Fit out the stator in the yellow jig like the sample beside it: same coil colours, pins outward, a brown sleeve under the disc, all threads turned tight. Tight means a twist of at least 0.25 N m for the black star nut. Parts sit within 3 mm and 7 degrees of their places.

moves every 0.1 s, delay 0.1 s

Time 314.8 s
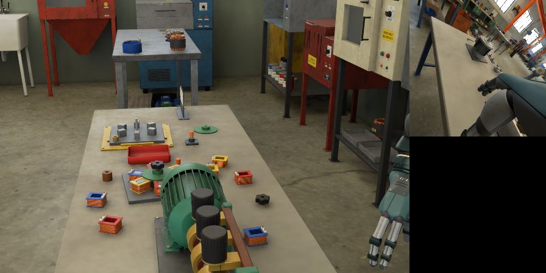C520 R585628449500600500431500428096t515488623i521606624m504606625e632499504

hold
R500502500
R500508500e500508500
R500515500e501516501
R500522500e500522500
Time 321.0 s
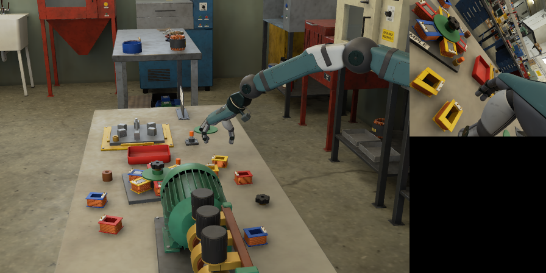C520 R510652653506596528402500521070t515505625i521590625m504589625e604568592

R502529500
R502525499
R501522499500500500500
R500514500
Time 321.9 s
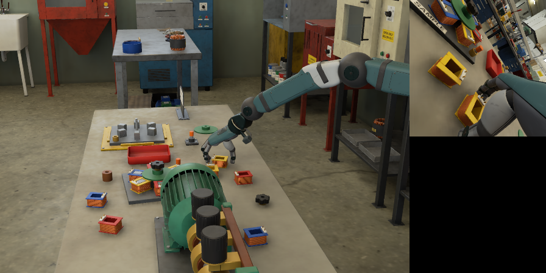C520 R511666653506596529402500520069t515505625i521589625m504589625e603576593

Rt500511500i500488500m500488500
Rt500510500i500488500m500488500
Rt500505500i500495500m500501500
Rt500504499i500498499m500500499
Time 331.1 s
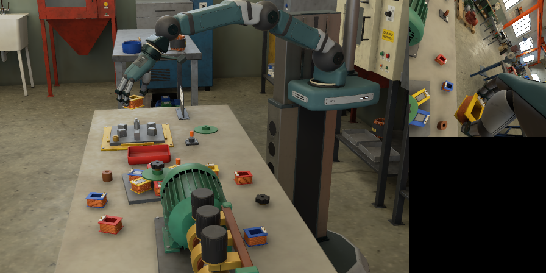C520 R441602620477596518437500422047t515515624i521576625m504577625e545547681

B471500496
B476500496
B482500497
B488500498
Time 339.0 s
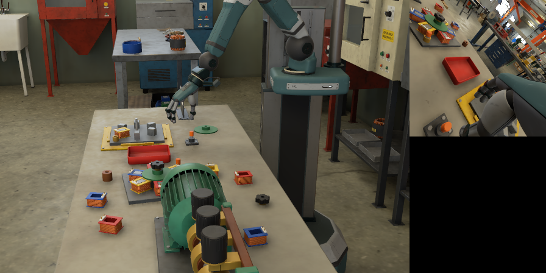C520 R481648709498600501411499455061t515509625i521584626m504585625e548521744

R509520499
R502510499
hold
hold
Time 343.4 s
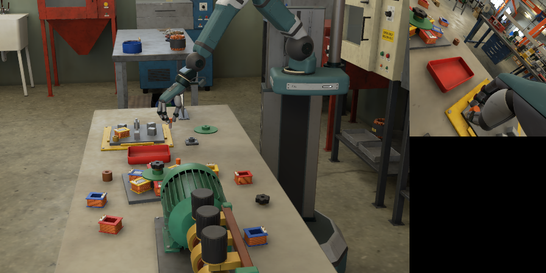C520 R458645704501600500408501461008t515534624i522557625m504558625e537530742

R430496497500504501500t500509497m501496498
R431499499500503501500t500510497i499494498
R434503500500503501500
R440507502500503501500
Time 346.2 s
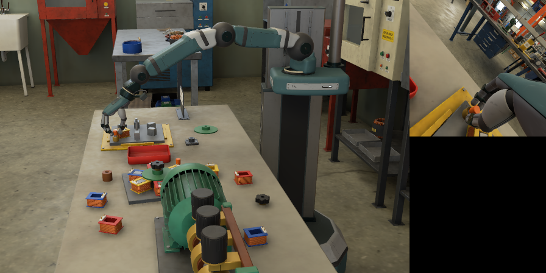C520 R412657703502600502405503468034t515522625i521570625m504572625e515572740

Rm500512500
hold
hold
hold
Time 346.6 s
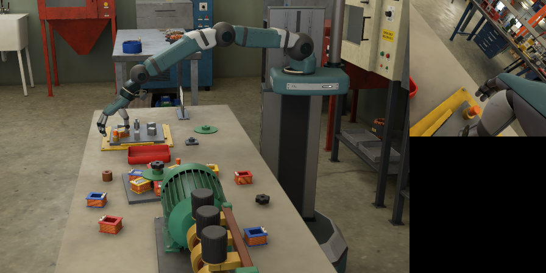C520 R412657703502600502405503468070t515504624i521589625m504589625e515572740

hold
R500499500
R500497500
R500486500
R502475497500499500500
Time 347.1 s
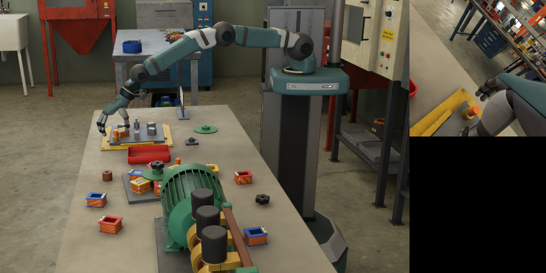C520 R412655703502600502405503468070t515504624i521589625m504589625e516571741

R511471485501495502500
R521475472503489503500
R530482460505485504500
R537489453505482505500
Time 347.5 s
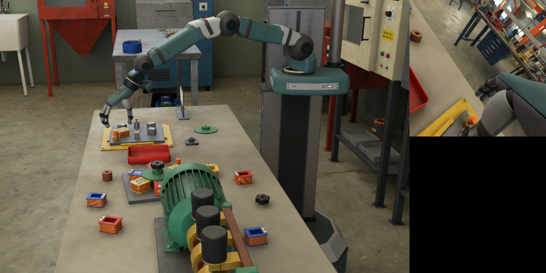C520 R420645692498600506411500455070t515504624i521589625m504589625e521558736

R542494451506480506500
R545496450506479507500
R547498451505480507500
R548499454505480507500
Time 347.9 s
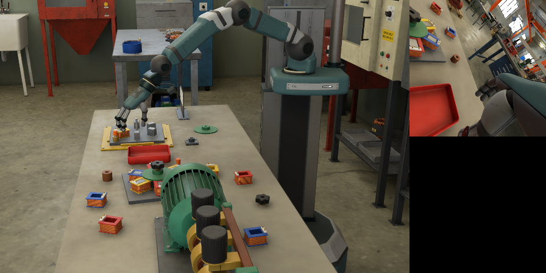C520 R438643672484598511428497430070t515504624i521589625m504589625e530548728

R550500456505479508500
R552501457505479508500
R555503459505479508500
R556505462504479509500
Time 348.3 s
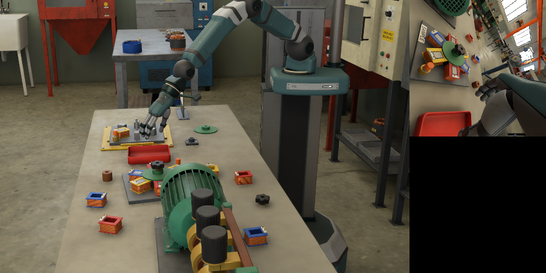C520 R459643654468594512454495411070t515504624i521589625m504589625e540541721

R556507465504480509500
R558509466504479509500
R559510469504479510500
R560512472504479510500
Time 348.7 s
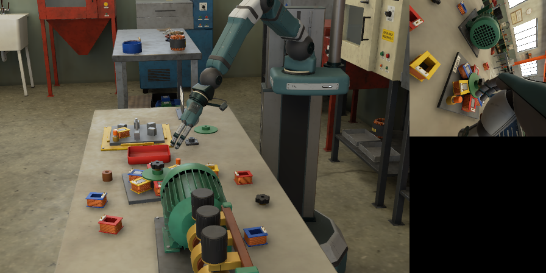C520 R483646640452588505484497401070t515504624i521589625m504589625e550538714

R555516477503481509500
R548519481502484508500
R533523488501489505500
R518523494501494503500
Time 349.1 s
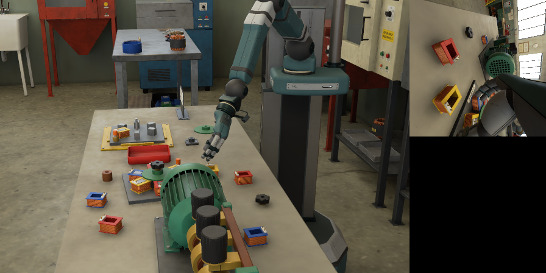C520 R502654632442581495508500400070t515504624i521589625m504589625e557539708

R507515497
hold
hold
hold
R500508500
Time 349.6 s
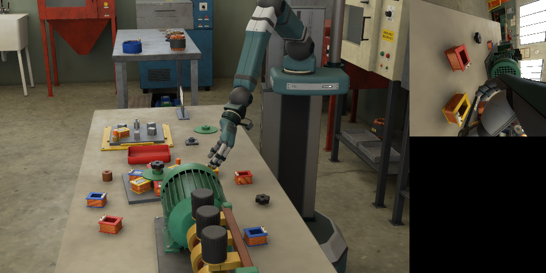C520 R504658631441580494510500401070t515504624i521589625m504589625e556542706

R500516500
R500520500
R500518499
R500511500
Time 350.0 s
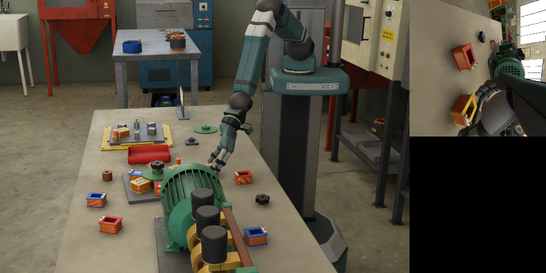C520 R504664631441581494510500400070t515504624i521589625m504589625e555547703

R500504500
hold
hold
Rt500507500i500494500m500494500
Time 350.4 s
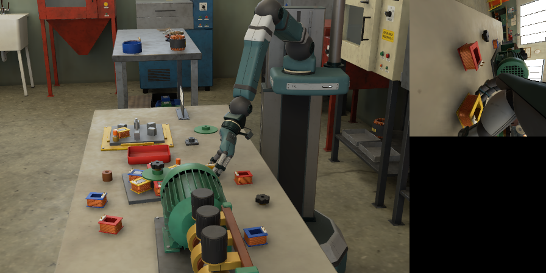C520 R504666631441580494510500400070t515504624i521589625m504589625e555548703

Rt500513500i500488500m500488500
Rt500512500i500488500m500488500
Rt500511500i500488500m500488500
Rt500499500i500499500m500499500
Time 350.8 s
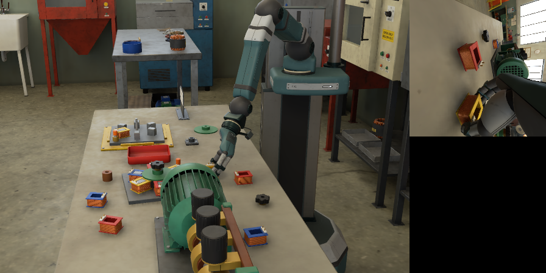C520 R504666631441580494510500401049t515514625i521578626m504577626e555548703

Rt500505499i500498499m500499499
Rt501513498i500495499m500498498
Rt501517498i499492499m500496499
R500499499500501499500t501515498i499491499
R499499499500506493500t501516498i499489499m501493499
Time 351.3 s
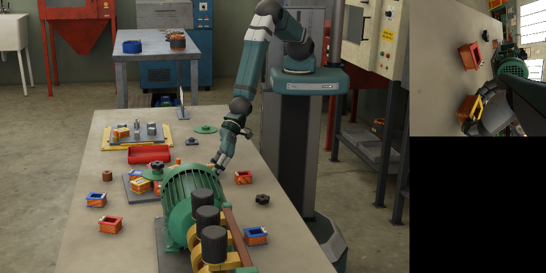C520 R504666631441581495510500400047t515516624i521578625m504578625e555548703

R497499499500512486500
R496498499499517481500
R497499499499520480500
R497499499498518483500
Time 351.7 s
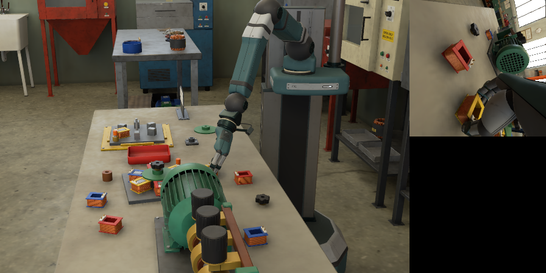C520 R503666631463593505487500401047t515515624i521577626m505578625e553548704

R497497500498514488500
R495486503499508494500
R490475508499504499500
R478473519500504501500
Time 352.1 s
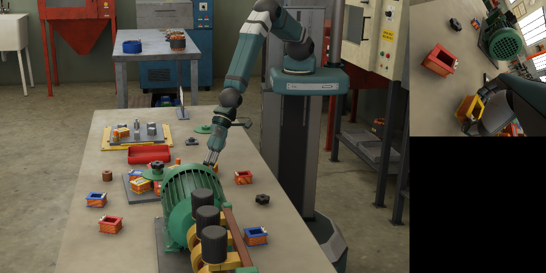C520 R501661633474596507473500404047t515515624i521577626m505577625e553544706

R466476530500507501500
R459481538500508501500
R456485543501509502500
R457487547501509502500
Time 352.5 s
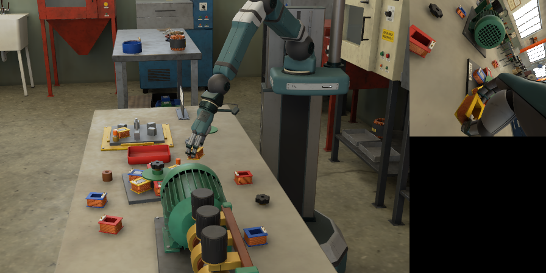C520 R485653648474596510462500408047t515515624i521577626m505577625e548538716

R458489549501509501500
R460490552501509501500
R462490553501509502500
R464491555501510502500
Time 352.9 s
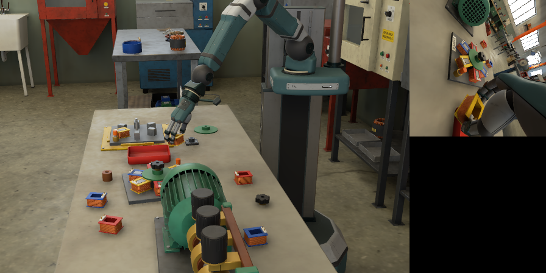C520 R468649669474595515450500414047t515515624i521577626m505577625e542535726

R466491556501510502500
R469493558501509501500
R471494560502510501500
R474495561501510501500
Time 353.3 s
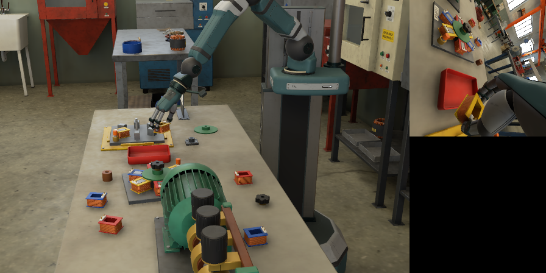C520 R455646693474595520437500422047t515515624i521577626m505577625e538532736

R477497562501510502500
R480498563502509502500
R482499563502509501500
R486503559502509501500
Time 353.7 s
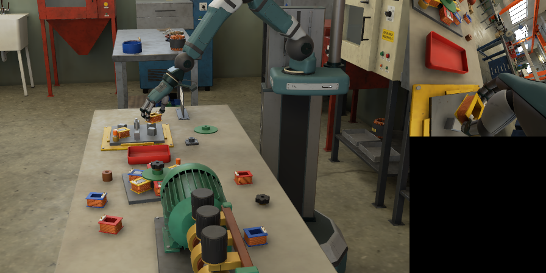C520 R446645720476594526427500432047t515515624i521577626m505577625e535530747

R489507552501508501500
R493514538501506501500
R497518522
R499513510501501500500
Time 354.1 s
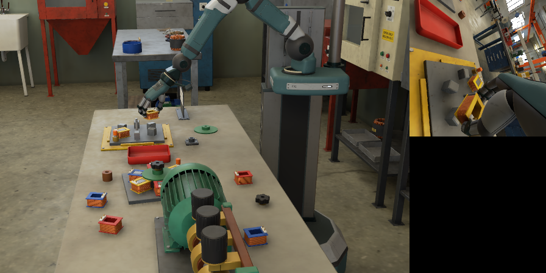C520 R443651736477593529421500438047t515515624i521577626m505577625e531533753

hold
hold
hold
R500505500
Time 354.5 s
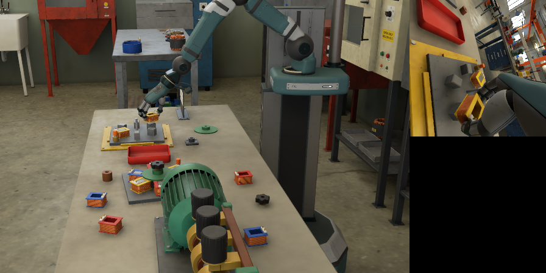C520 R443652737477593529421500439047t515515624i521577626m505577625e531534753

R500510500501499500500t500516497i501490498m499494498
R500514500
R500515500
R501516500
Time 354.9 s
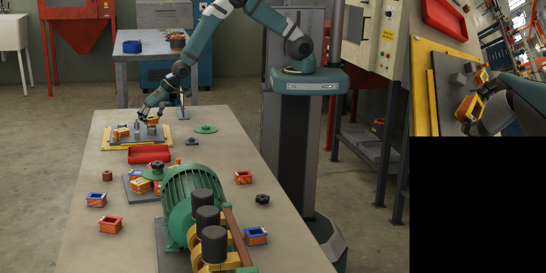C520 R443657737477593530422501438047t515515624i521577625m504577625e528537753

R501513500
R501508499
hold
hold
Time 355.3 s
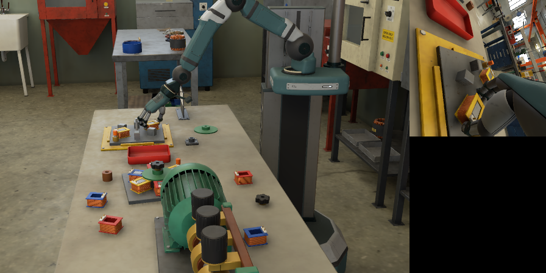C520 R443661737477593530422501438047t515515624i522577625m504577625e526540752

hold
Rt500508499i500495499m500497499
Rt501500500i500499500m500499500
Rt500498500i500502500m500502500
Rt500496500i500504500m500504500
Rt500494500i500507500m500507500
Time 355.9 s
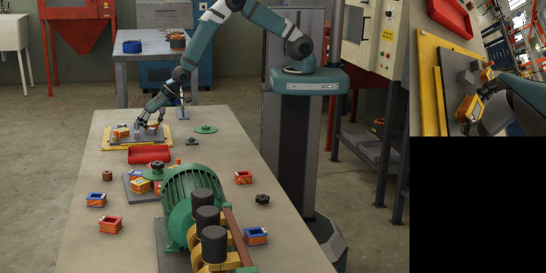C520 R443661736477593530422501438052t515513624i522580625m504580625e526540752

R500500500
Rt500498500
hold
Rm501502500
hold
R500493501i499500500
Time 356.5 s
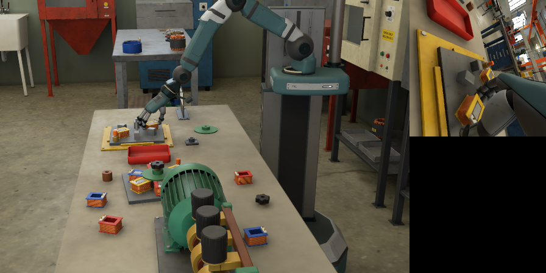C520 R443661736477593530422501438061t515509624i522585625m504585625e526540752

R500480501m500502500
R501470495m499500500
R504468485498499499500
R508472470496499498500m500499500
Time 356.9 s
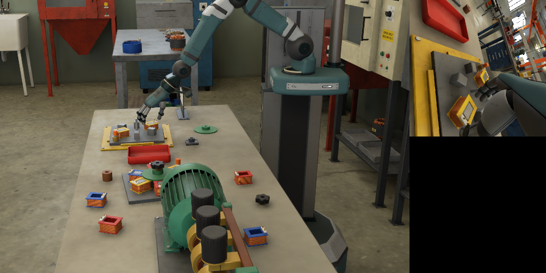C520 R443652735477593529422500438062t515509624i521585625m504586625e532533752

R513479455494499497500
R517486446493499496500
R521489442492499496500
R524491441492499496500
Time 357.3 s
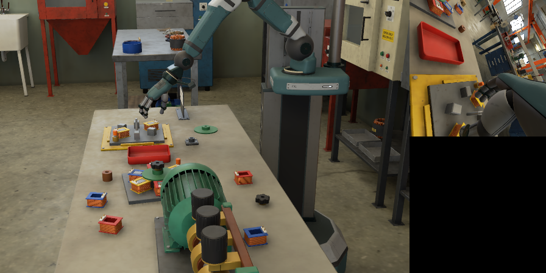C520 R449644715481596521423498437062t515509624i521585625m504585625e538529745

R526492442493499495500
R529494442493499495500
R531495443493499495500
R534498445493499494500
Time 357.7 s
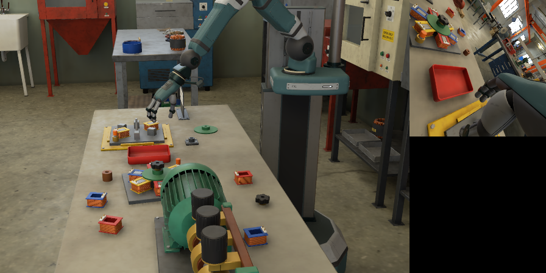C520 R461641691487599510424497436062t515509624i521585625m504585625e543527736

R536501446494499494500
R538504448494499494500
R540507449494499494500
R541509453495499494500
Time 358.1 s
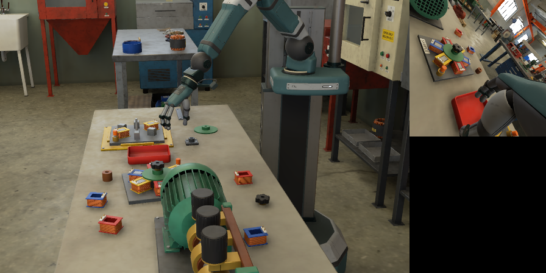C520 R477641668496600501424498435062t515509624i521585625m504585625e548528728

R540510458495499494500
R535509465496500495500
R528508474497500496500
R518506483498500498500
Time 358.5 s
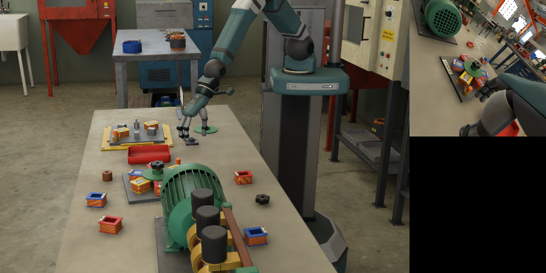C520 R492645652504600495425500434062t515509624i521585625m504585625e552530720

R509502492499500499500
hold
hold
hold
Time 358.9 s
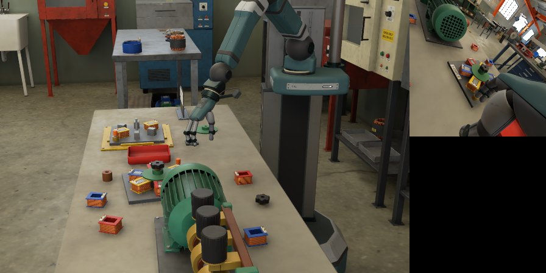C520 R496646649506600493425500434062t515509624i521585625m504585625e553531719

B504500497
B515500486
B530499472
R498502498 B544498459
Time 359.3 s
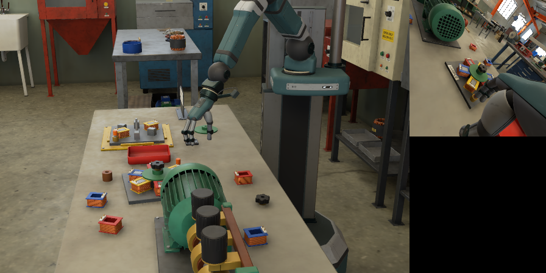C520 R490646647505600493422500437062t515509624i521585625m504585625e550531715

B554498453
B557498450
B554498451
B546498457
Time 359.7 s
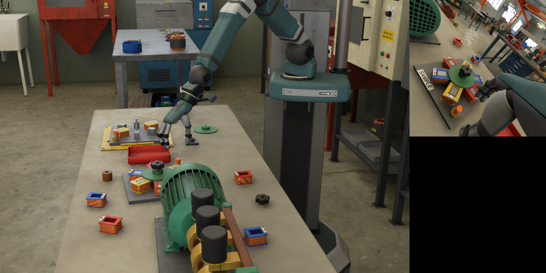C520 R469647640504600493414500449062t515509624i521585625m504585625e538531699

B533499470
B517499485
R502499501 B504500492
B499500485
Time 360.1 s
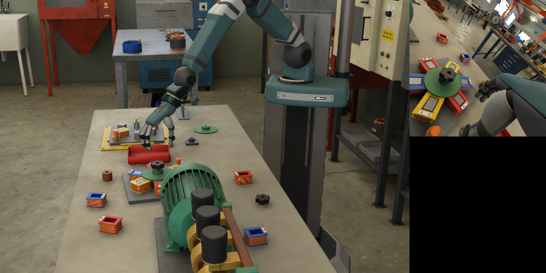C520 R460647639504600492411500455062t515509624i521585625m504585625e533531694

R500499501 B499500469
B500500453
R499500501 B501500441
B500500433
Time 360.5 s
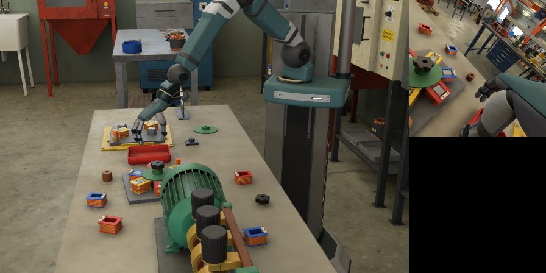C520 R448646657503600492406500466062t515509624i521585625m504585625e527531701

B500500429
R500500500 B500500429
B500500431
B500500438
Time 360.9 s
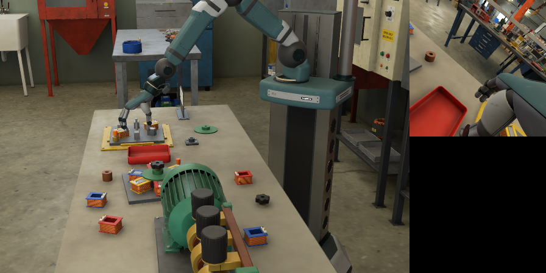C520 R433646688501600491401500487062t515509624i521585625m504585625e520531715

B500500448
R500500500 B500500462
R500500499 B500500477
hold
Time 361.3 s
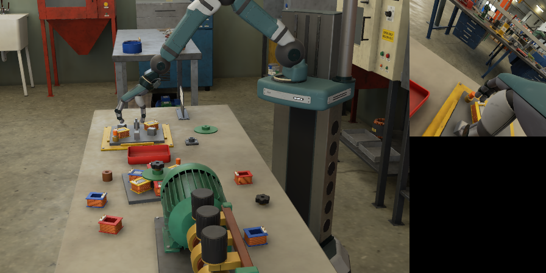C520 R427646708500600491400500499062t515509624i521585625m504585625e517531724

R500500499
hold
hold
hold
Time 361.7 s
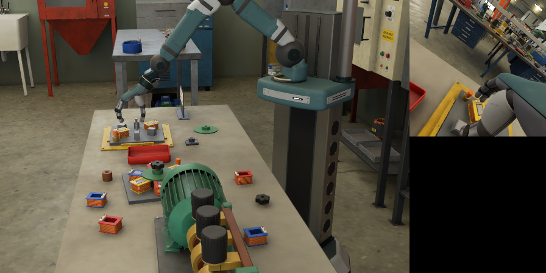C520 R427647708500600491400500499062t515509624i521585625m504585625e517531724

R493496482500497500500t500506500i500495500m500495500
R486492462500494500500
R483491446500491500500t500501500i500499500m500499500
R483492437500490500500t500504500i500497500m500499500
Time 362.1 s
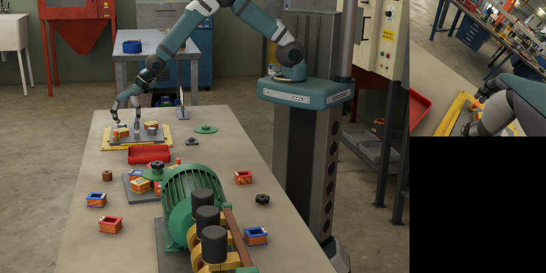C520 R423644694501600491400500491053t515513624i521581625m504581625e515534719

R484495431500489500500t500499500i501500500
R487500429500489500500t500506500i500496500m500497500
R491506428500489501500t500499500i500499500m499500500
R494510429499490501500t500506500i500496500m500498500
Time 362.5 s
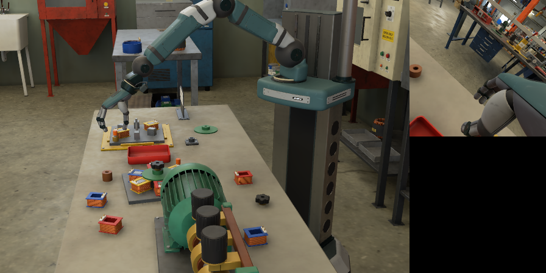C520 R417644665503600492403501475049t515516624i521579625m504580625e512544706

R498513429499490500500t500499500i500501500m500499500
R501515429499490500500i500501500
R503518433499491501500t500497500
R505521441499492501500
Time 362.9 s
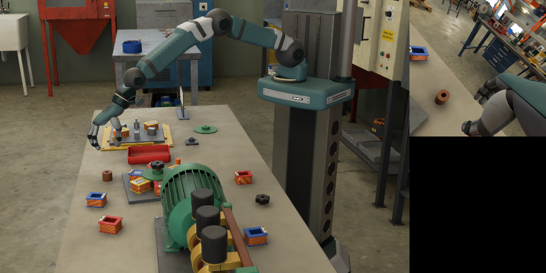C520 R417650635504600492408501461049t515515624i521579625m504579625e509560693

R505525460499495500500
R503526478500497500500
R501516491
R500506497499500501500
